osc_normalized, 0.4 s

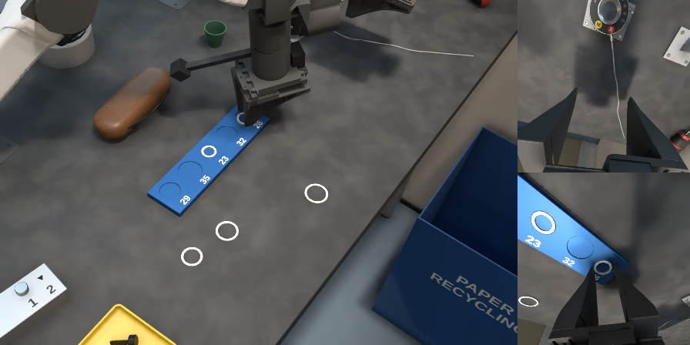R 343 35 23, 5 11 -99, -78 63 3, 29. L 399 296 109, -5 -1 -100, -4 100 0, 75. Camera 665 -558 747, -27 55 -79, 85 52 8

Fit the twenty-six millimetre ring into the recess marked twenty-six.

[-0.038, 0.029, -0.001, -0.002, -0.004, 0.000, 0.22, 0.000, 0.000, 0.000, 0.000, 0.000, 0.000, -1.00]
